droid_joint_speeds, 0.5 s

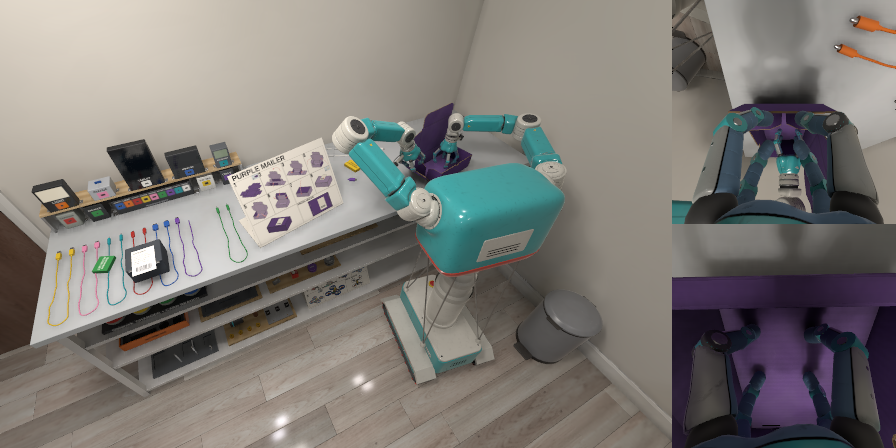R joints 93 47 -81 88 -84 83 83, 519 -159 15, 0 1 -100, -92 40 0, 70, tips 0 -42 123, 37 0 123, 0 42 123, -41 0 123. L joints 129 66 -107 126 114 -40 -38, 400 92 136, 17 -44 -88, 42 84 -34, 37, tips 0 25 123, 25 0 123, 0 -25 123, -25 0 123. Torso joints 297. Base. Camera -615 736 973, 66 -19 -73, -28 -96 0

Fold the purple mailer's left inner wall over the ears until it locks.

[0.00, 0.00, 0.00, 0.00, 0.00, 0.00, 0.00, 0.36, 0.000, 0.000, 0.000, 0.014, 0.000, 0.000, 0.000, 0.004, 0.000, -0.004, 0.000, 0.000, -0.02, 0.13, -0.05, 0.12, -0.09, 0.05, 0.00, 0.71, 0.000, 0.000, 0.000, 0.003, 0.000, 0.001, 0.000, 0.000, 0.000, 0.000, 0.000, 0.000, 0.000, 0.000, 0.000, 0.000]
